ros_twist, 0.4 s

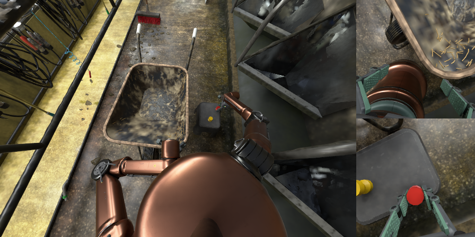R 453 -704 245, 15 10 -98, 58 -82 0, 40. L 350 -48 595, 0 0 -100, 0 -100 0, 138. Camera 283 -35 1369, 28 -22 -93, -62 -78 0

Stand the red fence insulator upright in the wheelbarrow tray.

right_twist: {linear: {x: -0.002, y: 0.002, z: 0.025}, angular: {x: 0.00, y: 0.00, z: 0.00}}
right_gripper: {position: 0.030}
left_twist: {linear: {x: 0.000, y: 0.000, z: 0.000}, angular: {x: 0.00, y: 0.00, z: 0.00}}
left_gripper: {position: 0.138}
